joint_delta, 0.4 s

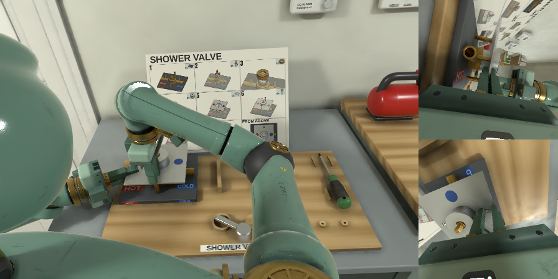R joints 85 12 -67 91 128 -142 -135, 499 -26 91, 1 -1 -100, -99 12 -1, 17. L joints 52 45 -66 105 -20 12 -22, 528 33 76, 42 -91 0, 0 0 100, 4. Torso joints 266. Base. Camera -15 -179 599, 78 2 -62, -1 -100 -5

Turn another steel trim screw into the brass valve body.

R503501496501500503510483 L503501498501501498502496
